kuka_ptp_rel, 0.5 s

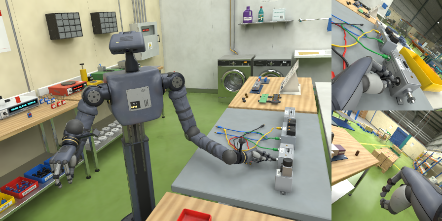R joints 8 29 13 132 7 -91 30, 490 -410 244, 33 -14 -93, 81 -47 35, 19, tips 11 23 124, 20 37 119, 4 78 126, -10 41 60, -22 40 54. L joints 6 12 6 81 -64 -79 166, 478 554 52, 63 71 -32, 74 -67 -1, 0, tips 12 -47 123, 27 -54 127, 6 -57 129, -10 -41 63, -21 -39 57. Torso joints 791. Base. Camera 1406 -354 778, -88 34 -33, 38 92 -8

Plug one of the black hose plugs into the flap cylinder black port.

R: PTP_REL {A1 -0.47, A2 0.10, A3 0.70, A4 0.01, A5 0.49, A6 0.38, A7 -0.18}
R: GRIP(18.8)
L: PTP_REL {A1 -0.74, A2 -0.50, A3 -0.15, A4 1.46, A5 -0.35, A6 -0.63, A7 -0.38}
L: SET_thumb({thumb_x 0.2, thumb_y -1.9, thumb_z -0.9})
L: SET_index({index_x -0.8, index_y 0.9, index_z -0.1})
L: SET_middle({middle_x -0.7, middle_y 1.1, middle_z 0.0})
SET_base({forward -0.4, left 0.0, turn_left 0.03})
